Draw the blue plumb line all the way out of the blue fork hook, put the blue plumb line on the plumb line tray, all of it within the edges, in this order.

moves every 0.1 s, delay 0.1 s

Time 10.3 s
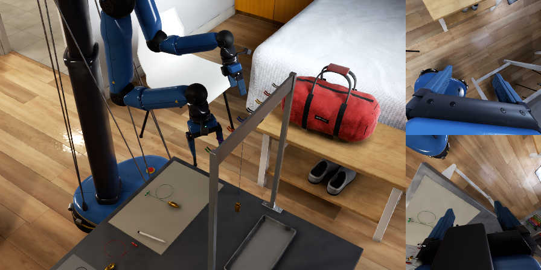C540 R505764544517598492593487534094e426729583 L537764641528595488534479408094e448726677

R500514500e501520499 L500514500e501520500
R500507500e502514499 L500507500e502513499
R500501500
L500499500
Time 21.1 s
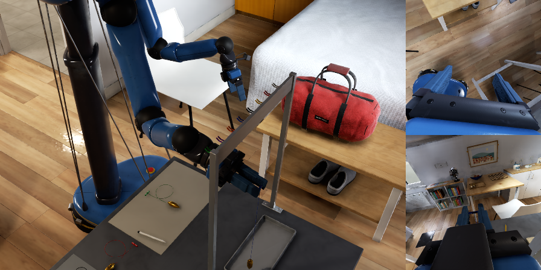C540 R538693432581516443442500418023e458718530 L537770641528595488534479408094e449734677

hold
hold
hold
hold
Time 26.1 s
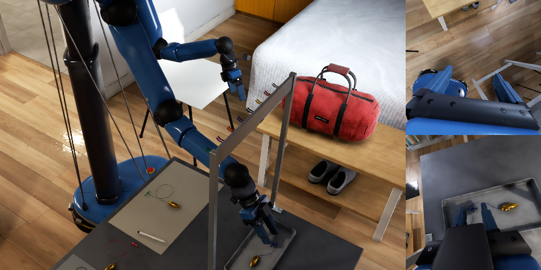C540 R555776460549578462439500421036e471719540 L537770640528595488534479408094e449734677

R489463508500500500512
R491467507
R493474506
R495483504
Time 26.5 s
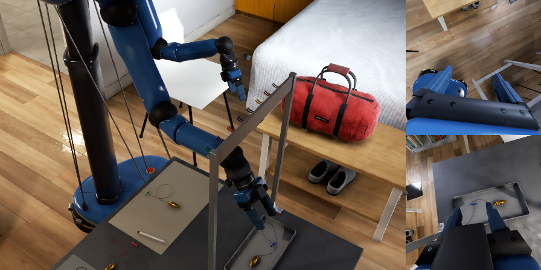C540 R551761464549578462439500421058e467723544 L537770641528595488534479408094e449734677

R497491502
hold
R500499500500500500503
hold
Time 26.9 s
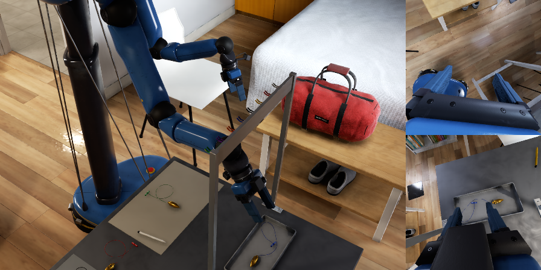C540 R549756465549578462439500421058e466724544 L537770641528595488534479408094e449734677

hold
hold
hold
hold
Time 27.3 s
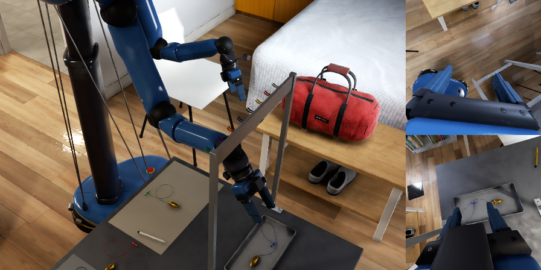C540 R549756465549578462439500421061e466724544 L537770641528595488534479408094e449734677

hold
hold
hold
hold
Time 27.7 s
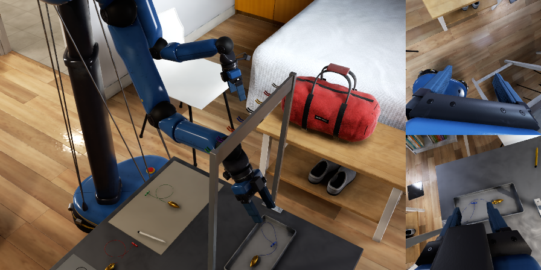C540 R549756465549578462439500421061e466724544 L537770641528595488534479408094e449734677

hold
hold
hold
hold
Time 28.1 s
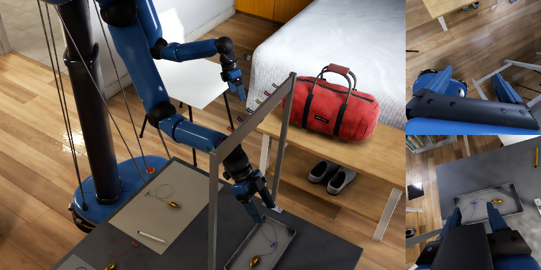C540 R549756465549578462439500421061e466724544 L537770641528595488534479408094e449734677

done
